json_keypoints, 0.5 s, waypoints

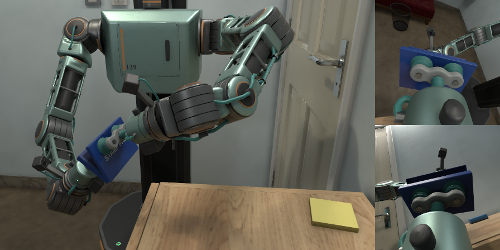R 636 8 105, 24 60 77, 97 -22 -14, 0. L 645 33 134, -27 -86 -43, -96 22 15, 0. Camera 1185 234 378, -93 -10 -36, -10 99 0
{"right": {"points": [607.2, -62.9, 13.1, 626.7, 10.6, 106.4, 646.1, 6.3, 103.6]}, "left": {"points": [676.9, 136.5, 185.3, 635.5, 35.2, 135.1, 654.7, 30.8, 132.1]}}

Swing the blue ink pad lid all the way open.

{"right": {"points": [604.2, -71.4, 2.7, 624.2, 3.0, 95.2, 643.5, -1.3, 92.4]}, "left": {"points": [681.1, 148.0, 192.2, 640.2, 46.8, 141.3, 659.5, 42.4, 138.4]}}
